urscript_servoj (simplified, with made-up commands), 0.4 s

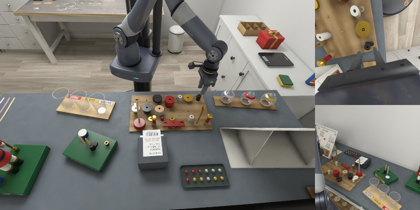R joints -69 44 74 0 63 138, 246 481 93, 0 -1 -100, -93 -36 0, 35. Torso joints 511. Base. Camera 839 378 667, -59 -13 -79, -25 97 3
servoj([-1.2036, 0.7667, 1.2845, -0.0057, 1.0963, 2.4106])
rq_move(173)
set_torso([0.511])
set_base([0.000, 0.000, 0.0000])

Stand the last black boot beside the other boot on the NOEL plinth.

servoj([-1.2033, 0.7941, 1.2965, -0.0034, 1.0526, 2.4106])
